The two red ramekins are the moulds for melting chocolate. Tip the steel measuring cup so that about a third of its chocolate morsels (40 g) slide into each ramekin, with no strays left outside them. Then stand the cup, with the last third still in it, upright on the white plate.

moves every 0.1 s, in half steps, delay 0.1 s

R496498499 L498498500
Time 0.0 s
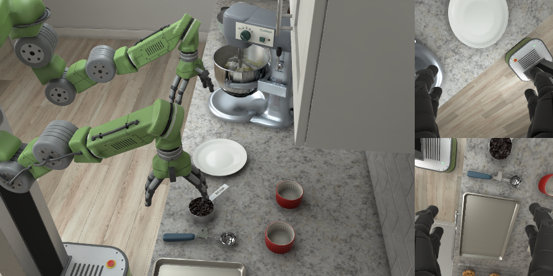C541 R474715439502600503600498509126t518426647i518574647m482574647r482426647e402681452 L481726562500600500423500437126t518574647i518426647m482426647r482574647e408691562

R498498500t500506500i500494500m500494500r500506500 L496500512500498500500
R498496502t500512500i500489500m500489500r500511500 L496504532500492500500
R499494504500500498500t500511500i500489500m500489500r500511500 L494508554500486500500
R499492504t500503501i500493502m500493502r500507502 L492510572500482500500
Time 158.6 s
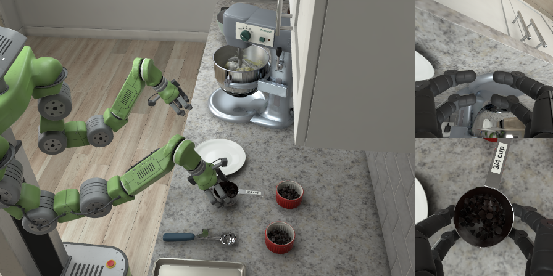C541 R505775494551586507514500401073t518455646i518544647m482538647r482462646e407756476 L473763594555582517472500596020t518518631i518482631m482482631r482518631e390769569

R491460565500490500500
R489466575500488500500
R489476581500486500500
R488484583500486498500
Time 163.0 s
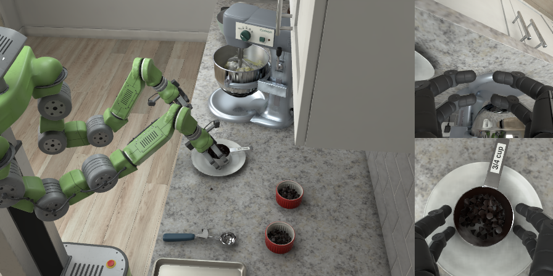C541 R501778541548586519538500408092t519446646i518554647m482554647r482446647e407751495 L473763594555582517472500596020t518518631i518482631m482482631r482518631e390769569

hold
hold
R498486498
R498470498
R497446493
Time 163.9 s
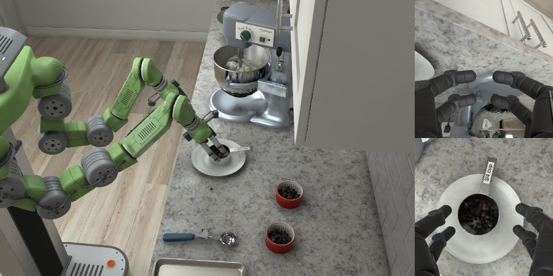C541 R499761535549585518535499406092t519446646i518554647m482554647r482446647e407743493 L473763594555582516472500596020t518518631i518482631m482482631r482518631e390769569

R474462401500512498500 L498498473502508502500
R473478393500514500500 L500498460504514503500
R473484393500514500500 L499498447503518505500
R473490393500514500500 L501498434501524506500
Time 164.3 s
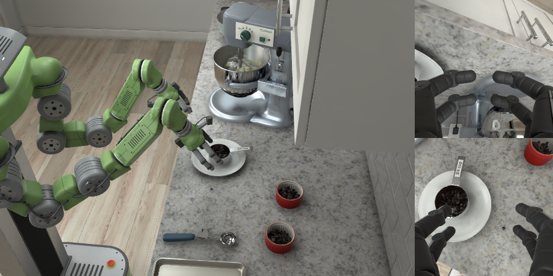C541 R494755514552584514527499404092t519446646i518554647m482554647r482446647e402746483 L473763586554583513480498598020t518518631i518482631m482482631r482518631e389768567

R473494393500514498500 L503500422501528508500
R473498391500514498500 L506500414503532508500
R473498391500514498500 L507500408505534509500
R473500391500514500500 L511500407503536508500
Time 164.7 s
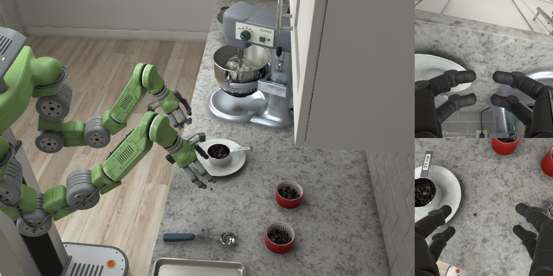C541 R490754493554583510517500402092t519446646i518554647m482554647r482446647e396750474 L475763569551586503502495600020t518518631i518482631m482482631r482518631e390765563

R473500391500514500500 L511502409503536508500
R472500395500514500500 L515500411503534508500
R472502395498516498500 L515502411503534508500
R473502393498516498500 L518502414503536508500
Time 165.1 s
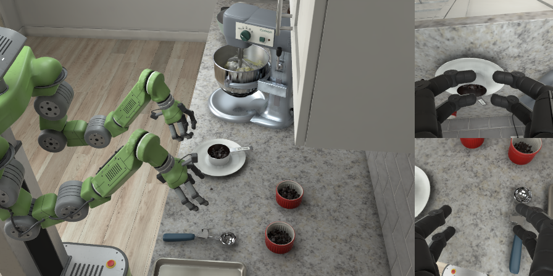C541 R484754470556583504507500400092t519446646i518554647m482554647r482446647e390752465 L478764550544589494527493596020t518518631i518482631m482482631r482518631e394761558

R474502395500514498500e487504478 L520504416503536508500e548494474
R475502406500512500500 L522504416503534508500
R479502418500510500500 L526506417503534508500
R482502439500508500500 L526508419503534508500
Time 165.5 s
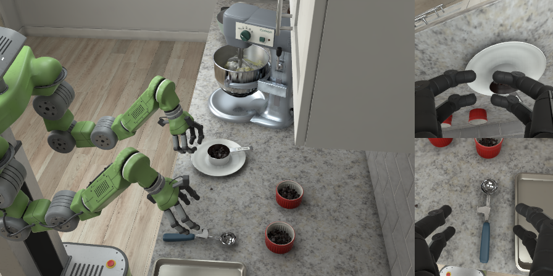C541 R480755451557582500499500400092t519446646i518554647m482554647r482446647e387754458 L483765533535593486550494586020t518518631i518482631m482482631r482518631e403758552

R486500458498506500500 L527508421501536508500e536468471
R491500479498504500500 L531512424501536508500
R497498493 L533514426503534508500
L536520428503534507500
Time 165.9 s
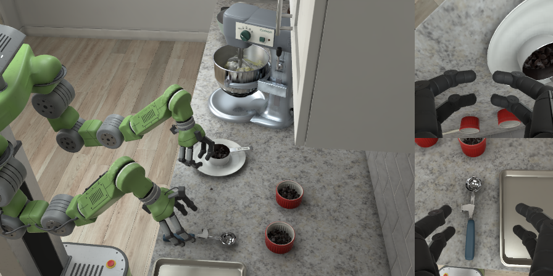C541 R478756445557582497496500400092t519446646i518554647m482554647r482446647e385755456 L489768516524595481570496571020t518518631i518482631m482482631r482518631e412751546

L540522429501534506500
L537528439501530506500
L531532450501524504500
L520532471500516502500
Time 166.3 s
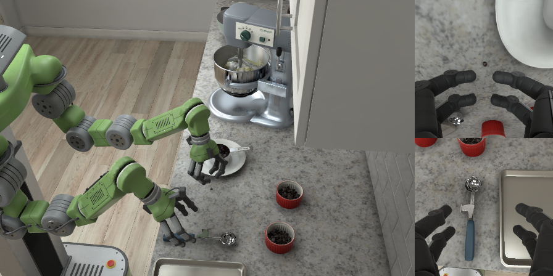C541 R479755445557582497496500400092t519446646i518554647m482554647r482446647e386755456 L497774503514597479584499554020t518518631i518482631m482482631r482518631e422746539

L512528486500508500500
L505518497
hold
hold
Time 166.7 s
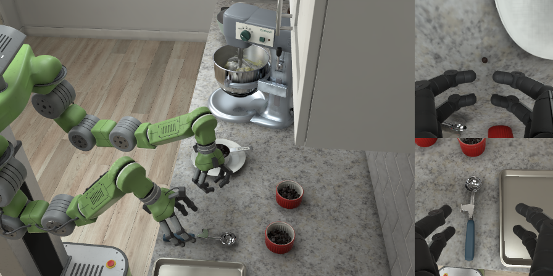C541 R479755445557582497496500400092t519446646i518554647m482554647r482446647e385754456 L498778501513597478586500551020t518518631i518482631m482482631r482518631e423748538

hold
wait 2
L497498504
R497498504
L497498504
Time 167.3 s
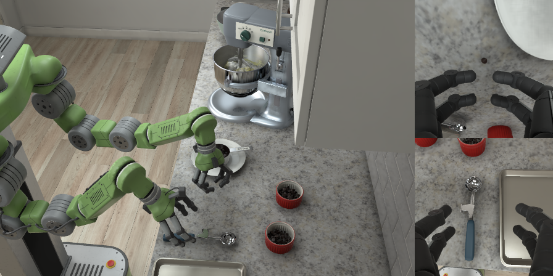C541 R479755445557582497496500400092t519446646i518554647m482554647r482446647e385754456 L499778501513597478586500551020t518518631i518482631m482482631r482518631e423748538

hold
hold
hold
L497518504
L497536506
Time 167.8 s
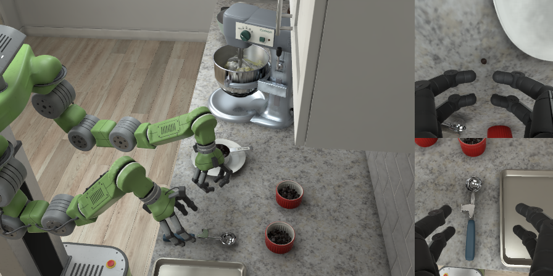C541 R479755445557582497496500400092t519446646i518554647m482554647r482446647e385754456 L499779501514597478586499551020t518518631i518482631m482482631r482518631e423749539

L495540505
L495528503
L498516502
L498510500
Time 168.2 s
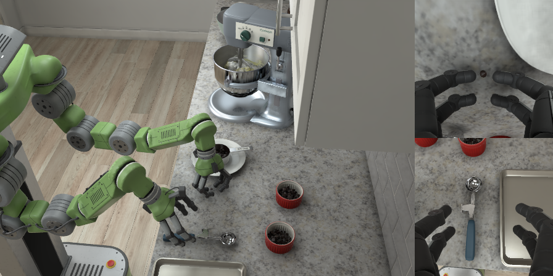C541 R479755445557582497496500400092t519446646i518554647m482554647r482446647e385754456 L498786502513597478586500551020t518518631i518482631m482482631r482518631e422753539

hold
hold
hold
Lt500494500i500505500m500505500r500495500
L498502502
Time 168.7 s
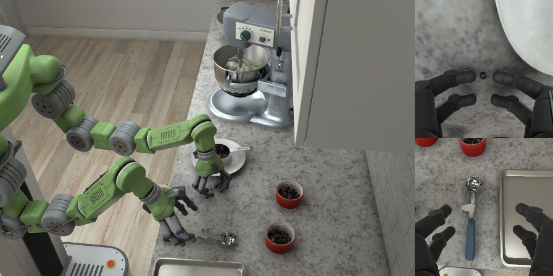C541 R479755445557582497496500400092t519446646i518554647m482554647r482446647e386754456 L498786502514597478586499551018t518517630i518483630m482483631r482517631e422753539

Lm500505500r500495500
L498502502t500497501i500504501m500505500r500495500
Li500504501m500505500r500495500
Lt500498501i500504501m500505500r500495500
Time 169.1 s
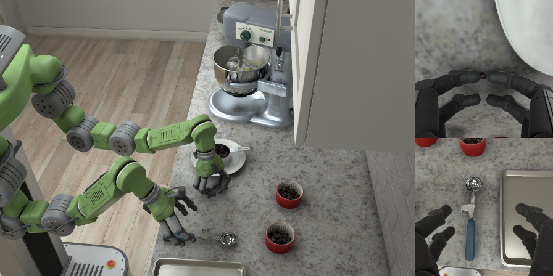C541 R479755445557582497496500400092t519446646i518554647m482554647r482446647e386754456 L498786502514597478586499551007t518511631i518489631m482490631r482510631e422753539

Lt500497500i500505500m500505500r500495500
Lt500496500i500505500m500505500r500495500
Lt500495500i500506500m500505500r500495500
Lt500498499i500503499m500506499r500494499
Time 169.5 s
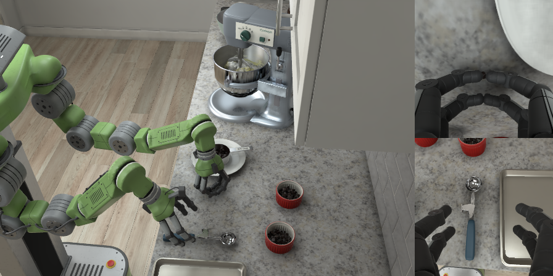C541 R479755445557582497496500400092t519446646i518554647m482554647r482446647e386754456 L498786502514597479586499551003t518509631i518491632m482494632r482506632e422753539

Lt500499499i500502499m500502499r500498499
Lt500498498i500504498m500504497r500496497
hold
hold
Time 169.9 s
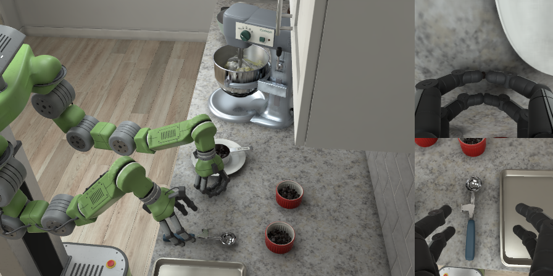C541 R479755445557582497496500400092t519446646i518554647m482554647r482446647e386754456 L498786502514597479586499551003t518509631i518491631m482494632r482506632e422753539

hold
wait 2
L498500502
L498498502
L498492502
